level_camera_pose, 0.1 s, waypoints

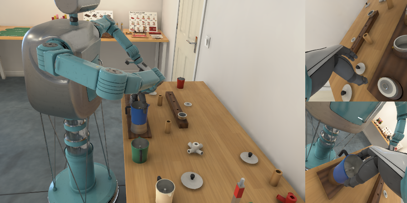R -35 579 1005, 1 100 0, -54 0 84, 80, tips 15 -1 125, 21 95 125, 4 94 125. L -16 634 1443, 0 100 0, -95 0 32, 74, tips 15 -2 124, 21 -91 126, 4 -91 125. Base. Camera 1532, 2 48 88, 100 -5 0
R491645501501600500446500584080t500500500i500500500m500500500 L496659611500600500405500532074t500500500i500500500m500500500 B500500500

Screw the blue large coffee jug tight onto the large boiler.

R491646501501600500499500600065t501527500i499481501m500490500 Lt500501500
